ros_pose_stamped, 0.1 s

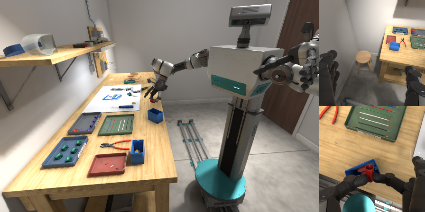R 530 -231 129, 48 1 -88, 1 -100 0, 7, tips 0 -16 129, 23 83 143, 0 9 131, -23 83 143. L 353 366 414, 86 -12 -50, -19 -98 -9, 126, tips 0 76 145, 23 -74 147, 0 -74 147, -23 -74 147. Base. Camera 908 616 543, -40 -80 -44, -89 46 -2
right_pose: {position: {x: 0.5302, y: -0.2315, z: 0.1288}, orientation: {x: -0.969, y: -0.002, z: -0.249, w: 0.002}}
right_gripper: {position: 0.0068}
right_thumb: {thumb_x: 0.0000, thumb_y: -0.0157, thumb_z: 0.1290}
right_index: {index_x: 0.0230, index_y: 0.0825, index_z: 0.1431}
right_middle: {middle_x: 0.0000, middle_y: 0.0088, middle_z: 0.1309}
right_ring: {ring_x: -0.0230, ring_y: 0.0826, ring_z: 0.1431}
left_pose: {position: {x: 0.3529, y: 0.3655, z: 0.4144}, orientation: {x: 0.859, y: -0.105, z: 0.501, w: 0.008}}
left_gripper: {position: 0.1261}
left_thumb: {thumb_x: 0.0000, thumb_y: 0.0758, thumb_z: 0.1449}
left_index: {index_x: 0.0230, index_y: -0.0741, index_z: 0.1465}
left_middle: {middle_x: 0.0000, middle_y: -0.0741, middle_z: 0.1465}
left_ring: {ring_x: -0.0230, ring_y: -0.0741, ring_z: 0.1465}
base: {forward: 0.0000, left: 0.0000, turn_left: 0.000}

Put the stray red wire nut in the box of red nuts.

right_pose: {position: {x: 0.5249, y: -0.1988, z: 0.1240}, orientation: {x: -0.970, y: 0.002, z: -0.243, w: 0.000}}
right_gripper: {position: 0.0000}
right_thumb: {thumb_x: 0.0000, thumb_y: -0.0123, thumb_z: 0.1273}
right_index: {index_x: 0.0230, index_y: 0.0825, index_z: 0.1432}
right_middle: {middle_x: 0.0000, middle_y: 0.0034, middle_z: 0.1277}
right_ring: {ring_x: -0.0230, ring_y: 0.0825, ring_z: 0.1432}
left_pose: {position: {x: 0.3527, y: 0.3653, z: 0.4145}, orientation: {x: 0.859, y: -0.105, z: 0.501, w: 0.009}}
